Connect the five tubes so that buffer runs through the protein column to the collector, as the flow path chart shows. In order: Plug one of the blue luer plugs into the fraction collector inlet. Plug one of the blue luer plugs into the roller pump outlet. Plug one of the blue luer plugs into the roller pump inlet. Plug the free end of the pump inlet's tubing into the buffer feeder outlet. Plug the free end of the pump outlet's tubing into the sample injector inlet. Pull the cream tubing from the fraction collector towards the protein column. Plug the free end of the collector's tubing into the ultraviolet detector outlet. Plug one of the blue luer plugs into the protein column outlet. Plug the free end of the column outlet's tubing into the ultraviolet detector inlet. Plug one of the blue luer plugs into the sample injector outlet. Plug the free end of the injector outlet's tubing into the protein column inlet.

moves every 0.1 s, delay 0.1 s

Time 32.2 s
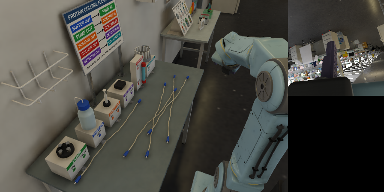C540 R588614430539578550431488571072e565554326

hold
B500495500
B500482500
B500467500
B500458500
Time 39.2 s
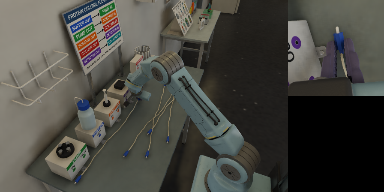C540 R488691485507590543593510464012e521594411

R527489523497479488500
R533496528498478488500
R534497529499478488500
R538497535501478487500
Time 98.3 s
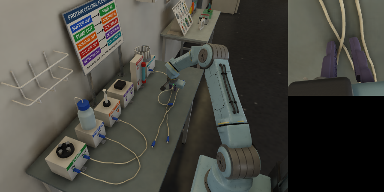C540 R540698511503597526587510452020e568602439

hold
hold
hold
hold
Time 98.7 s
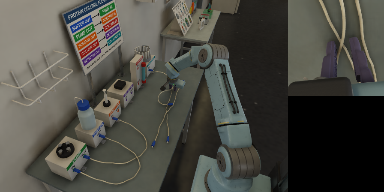C540 R540698511503597526587510452020e568602439

hold
R500491499
R500482498500498500500
R499478495501490499500
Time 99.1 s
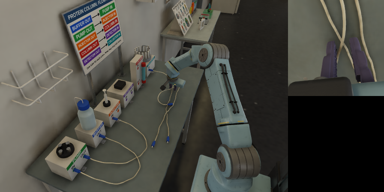C540 R539695511503596526587510452020e568601438

R498479492501483497500
R496480488501479496500
R494482483502476496500
R493488480502476497500
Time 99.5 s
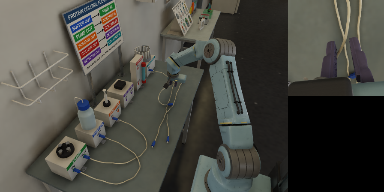C540 R538686506500596528597507477020e571594434

R491493477502476497500e510486489
R489498476503476497500e508488490
R489500475503476497500e506489490
R489501476503476497500
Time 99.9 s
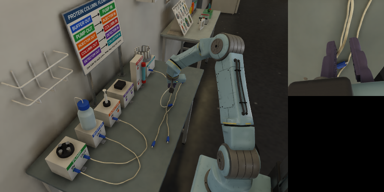C540 R533684495493595531598501519020e575586427

R490502476503476498500
R489502475504476499500
R489502475504475499500
R488502476504476499500
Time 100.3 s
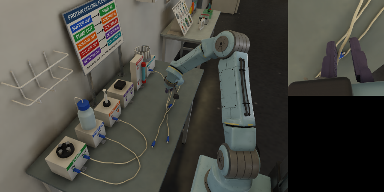C540 R529685484484593532584496554020e577582423

R488504477504477499503
R487507479504477500500
R489510483503479500500
R492511491502484500500
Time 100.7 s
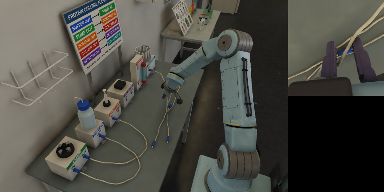C540 R523688475474591531561491579023e578581423

R494510498502489500500
R497506500501494501500
hold
R501500500500500500500
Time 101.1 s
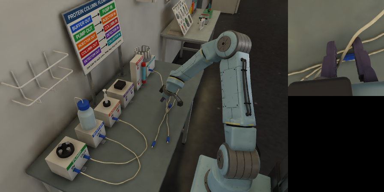C540 R522690474470591529552490585023e579583425

R500500500
hold
hold
R500500500500500500477
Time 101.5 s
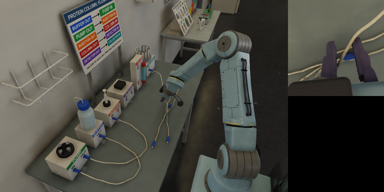C540 R522690474470591529552490585023e579583425

hold
hold
hold
hold
